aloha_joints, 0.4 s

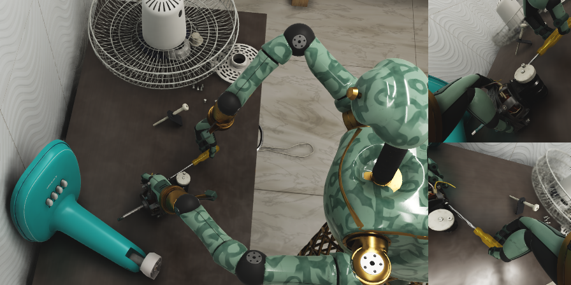R joints 129 32 32 104 103 46 -75, 424 -169 51, -17 43 -89, 65 -63 -43, 11, tips 13 26 105, 19 49 106, 4 50 105. L joints 92 10 73 62 92 29 -171, 531 -37 49, 14 -10 -99, -68 72 -17, 71, tips 4 1 103, 19 -84 106, 3 -81 105. Torso joints 568. Camera 373 714 1615, 2 -50 -86, -100 -9 3
[1.601, 0.177, 1.266, 1.082, 1.600, 0.510, -2.991, 0.88, 0.004, 0.001, 0.103, 0.019, -0.084, 0.106, 0.003, -0.081, 0.105, 2.247, 0.565, 0.556, 1.808, 1.798, 0.795, -1.306, 0.13, 0.013, 0.026, 0.105, 0.019, 0.049, 0.106, 0.004, 0.050, 0.105, 0.568]

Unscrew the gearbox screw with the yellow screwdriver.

[1.589, 0.177, 1.266, 1.081, 1.599, 0.497, -2.997, 0.69, 0.015, -0.047, 0.094, 0.017, -0.054, 0.107, 0.003, -0.064, 0.104, 1.943, 0.695, 0.814, 1.348, 2.295, 1.086, -1.922, 0.01, 0.017, 0.044, 0.098, 0.017, 0.036, 0.100, 0.004, 0.046, 0.104, 0.567]
